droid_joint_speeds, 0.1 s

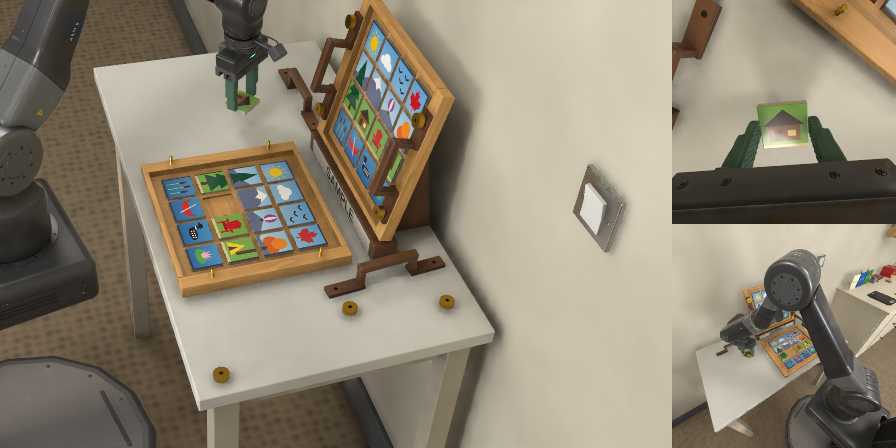R joints -23 46 81 1 51 85, 580 151 888, 2 2 -100, -89 -46 -3, 53. Torso joints 455. Base. Camera -175 -1270 2019, 43 60 -67, 85 -52 8

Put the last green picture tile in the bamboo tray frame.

[0.29, -0.27, 0.56, 0.05, -0.29, -1.11, 0.61, 0.000, 0.000, 0.000, 0.00]
